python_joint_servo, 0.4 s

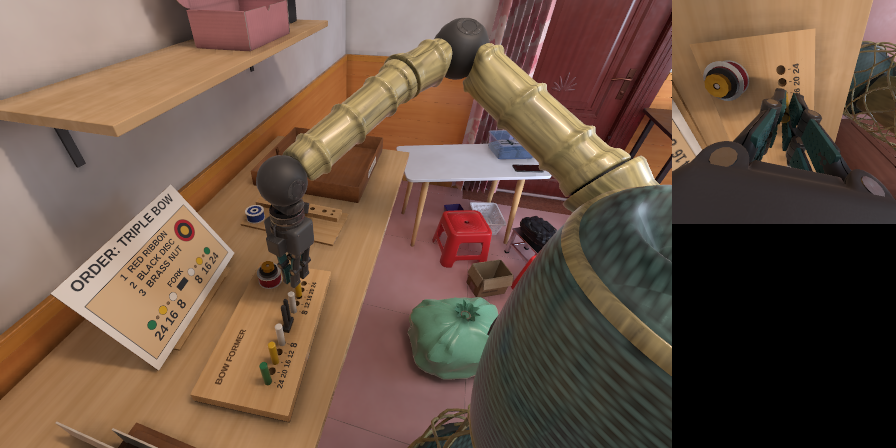R joints 116 11 73 110 -68 -72 -12, 556 176 112, -1 -1 -100, -97 -24 1, 8. Torso joints 555. Base. Camera 125 431 646, 59 -51 -63, -66 -75 -2
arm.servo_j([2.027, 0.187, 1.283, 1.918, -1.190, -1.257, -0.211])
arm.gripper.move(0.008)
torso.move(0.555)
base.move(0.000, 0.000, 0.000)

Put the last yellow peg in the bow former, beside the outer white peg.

arm.servo_j([2.024, 0.185, 1.277, 1.920, -1.194, -1.251, -0.210])
arm.gripper.move(0.000)
